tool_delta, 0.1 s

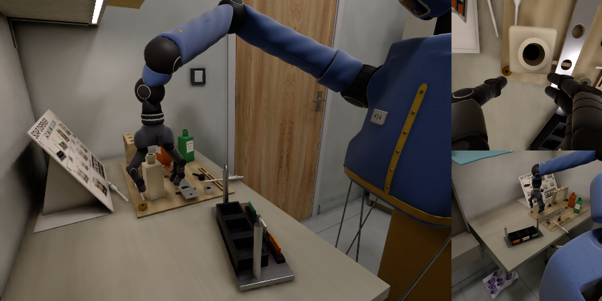R -200 314 655, 0 100 -1, 83 0 56, 77, tips 0 -51 176, 15 49 178, -15 49 178. Base. Camera 401, 0 31 95, 100 0 0

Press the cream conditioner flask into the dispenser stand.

R503501501500501500501t500500500i500500500m500500500 B500500500
